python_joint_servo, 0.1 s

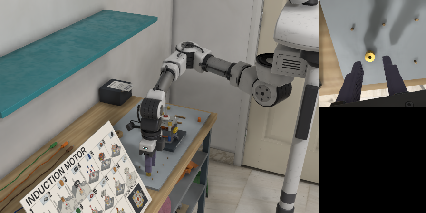R joints 23 96 -99 120 91 -79 92, 581 249 869, 0 1 -100, 8 -100 -1, 31. Torso joints 646. Base. Camera 102 1380 1733, 33 -83 -46, -93 -38 2
arm.servo_j([0.403, 1.670, -1.723, 2.089, 1.584, -1.384, 1.599])
arm.gripper.move(0.031)
torso.move(0.646)
base.move(0.000, 0.000, 0.000)

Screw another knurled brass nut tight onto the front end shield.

arm.servo_j([0.393, 1.660, -1.734, 2.073, 1.572, -1.379, 1.596])
